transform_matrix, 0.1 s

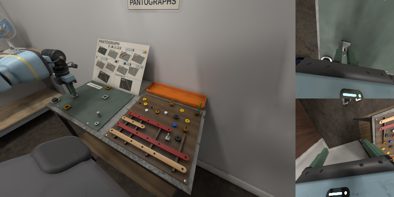R 384 -198 228, 0 0 -100, 0 100 0, 110. L 391 716 34, -1 0 -100, 9 -100 0, 15. Base. Head 34 39. Camera 210 48 414, 64 44 -63, 56 -83 0
right matrix: -1.000 0.000 0.000 0.384 0.000 1.000 0.000 -0.198 0.000 0.000 -1.000 0.228; gripper: 0.110
left matrix: 0.996 0.094 -0.007 0.391 0.094 -0.996 -0.005 0.716 -0.007 0.004 -1.000 0.034; gripper: 0.015
base: 0.000 0.000 0.000
head: 0.600 0.681

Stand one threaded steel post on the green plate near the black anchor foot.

left matrix: 0.996 0.094 -0.007 0.391 0.094 -0.996 -0.005 0.716 -0.007 0.004 -1.000 0.029; gripper: 0.000
